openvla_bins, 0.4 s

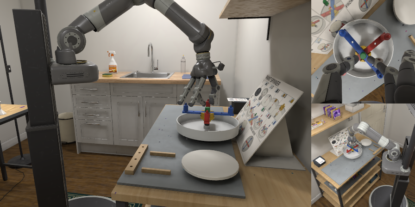R 225 -13 1015, 12 99 12, -84 16 -52, 23, tips 0 -25 176, 30 118 163, 0 22 178, -30 124 157. Base. Camera 416, -2 -97 -25

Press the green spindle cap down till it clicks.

127 129 128 128 128 128 40 128 128 128 128 127 129 128 128 128 128 128 128 128 128 128
